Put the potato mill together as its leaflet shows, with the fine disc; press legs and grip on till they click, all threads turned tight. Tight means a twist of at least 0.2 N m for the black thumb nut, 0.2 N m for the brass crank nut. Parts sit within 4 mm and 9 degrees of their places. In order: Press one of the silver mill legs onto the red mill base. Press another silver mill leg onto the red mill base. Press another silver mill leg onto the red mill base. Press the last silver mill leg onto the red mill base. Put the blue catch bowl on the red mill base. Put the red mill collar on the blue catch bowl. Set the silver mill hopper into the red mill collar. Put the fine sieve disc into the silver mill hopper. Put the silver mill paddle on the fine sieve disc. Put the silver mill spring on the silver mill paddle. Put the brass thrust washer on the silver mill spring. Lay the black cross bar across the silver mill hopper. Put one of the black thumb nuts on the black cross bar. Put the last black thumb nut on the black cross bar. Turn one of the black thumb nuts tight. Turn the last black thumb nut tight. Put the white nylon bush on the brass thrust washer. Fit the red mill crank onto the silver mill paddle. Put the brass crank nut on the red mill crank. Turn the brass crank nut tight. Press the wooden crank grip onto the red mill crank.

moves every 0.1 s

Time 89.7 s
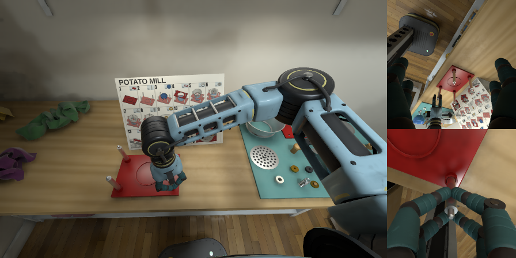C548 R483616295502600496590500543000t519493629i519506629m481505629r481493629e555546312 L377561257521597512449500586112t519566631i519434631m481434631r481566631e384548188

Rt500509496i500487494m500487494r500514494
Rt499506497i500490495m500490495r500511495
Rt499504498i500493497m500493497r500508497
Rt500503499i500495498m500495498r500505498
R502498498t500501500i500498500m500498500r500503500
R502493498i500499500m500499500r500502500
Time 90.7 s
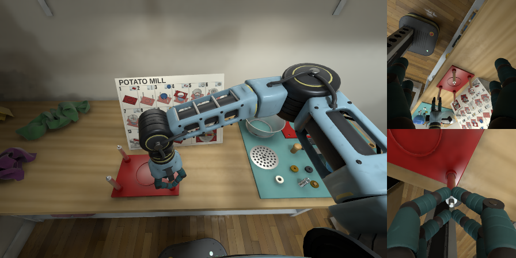C548 R483612295502600496590500543000t518492630i519507631m481507630r481493630e556544312 L377561257521597512448500586112t519566631i519434631m481434631r481566631e384548188

R501494499
Rm500501500
Rt500498501i500502501m500503501r500498501
hold
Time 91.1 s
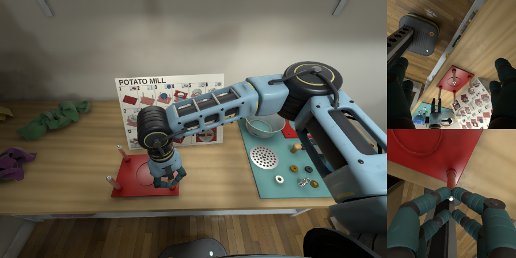C548 R483609295503600495590500543000t519491630i519508630m481508630r481492630e556543312 L377561257521597512448500586112t519566631i519434631m481434631r481566631e384548188

Rm500502501
hold
Rt500490500i500510500m500510500r500490500
Rt500488500i500513500m500512500r500488500
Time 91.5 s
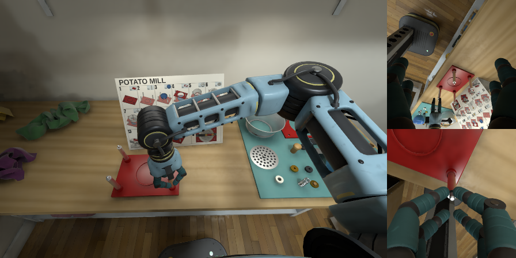C548 R483609295503600495590500543007t519488631i519511631m481511631r481489631e556543312 L377561257521597512448500586112t519566631i519434631m481434631r481566631e384548188

hold
hold
hold
hold
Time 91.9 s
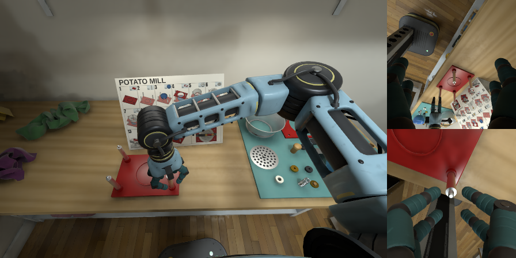C548 R483609295503600495590500543028t519478631i519522631m481522631r481479631e556543312 L377561257521597512448500586112t519566631i519434631m481434631r481566631e384548188

R502502498501500500500
R502506497503500502500
R503510496505500503500
R502512496
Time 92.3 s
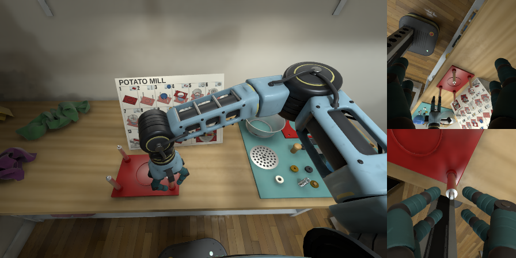C548 R483611295502600497590500543028t519478631i519522631m481522631r481478631e556544312 L377561257521597512448500586112t519566631i519434631m481434631r481566631e384548188

R502512497
hold
hold
hold
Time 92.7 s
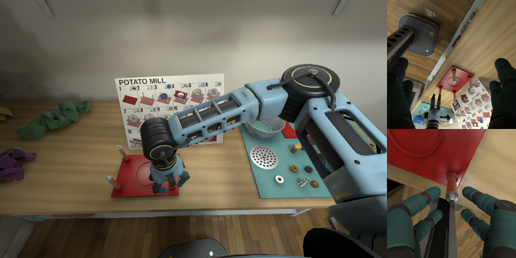C548 R483614294500600500590500543028t519478631i519522631m481522631r481478631e556545312 L377561257521597512448500586112t519566631i519434631m481434631r481566631e384548188

hold
Rt500505500i500495500m500495500r500505500
hold
Rt500505500i500495500m500495500r500505500
Rt500505500i500495500m500495500r500505500
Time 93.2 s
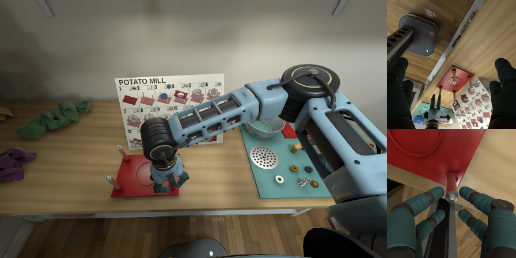C548 R483614294500600500590500543019t519483631i519518631m481517631r481483631e556545313 L377561257521597512448500586112t519566631i519434631m481434631r481566631e384548188

Rt500505500i500495500m500495500r500505500
Rt500505500i500495500m500495500r500505500
Rt499500500i500499500m500495500r500505500
Rt500509496i500485494m500486494r500514494
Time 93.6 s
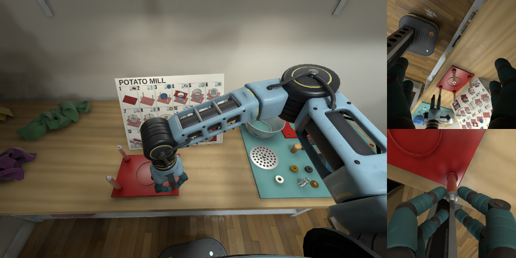C548 R483614294500600500590500543014t518486631i519515632m481511631r481489631e556545313 L377561257521597512448500586112t519566631i519434631m481434631r481566631e384548188

Rt500520489i500469482m500472483r500528483
Rt500528482i500459470m500464472r500535472
Rt500527483m500469475r500531475
Rt500528483i500459469m500467474r500532474
R501500500i500458467m500467473
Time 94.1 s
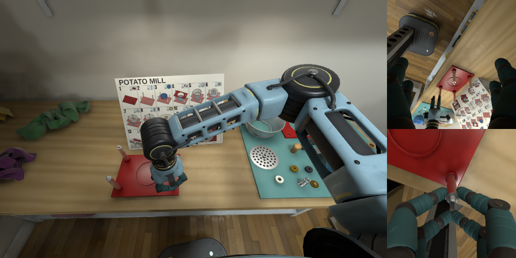C548 R483614294500600500590500543009t518489629i519513631m481505628r481495628e556545312 L377561257521597512448500586112t519566631i519434631m481434631r481566631e384548188

R501502500r500532473
R501504500
R501506499
R501507499
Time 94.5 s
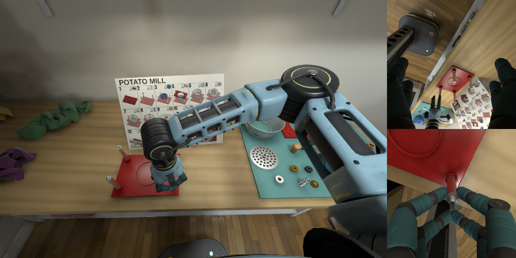C548 R483615295500600500590500543008t519489629i519513630m481505628r481495628e556545313 L377561257521597512448500586112t519566631i519434631m481434631r481566631e384548188

R501509499
R502510499
hold
hold
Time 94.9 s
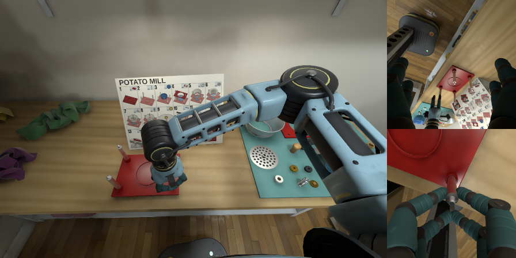C548 R483616295500600501590500543008t519489629i519513630m481505628r481495628e556545313 L377561257521597513448500586112t519566631i519434631m481434631r481566631e384548189

hold
R502505500t500528483i500459469
R502501500
R502498500
R502496499
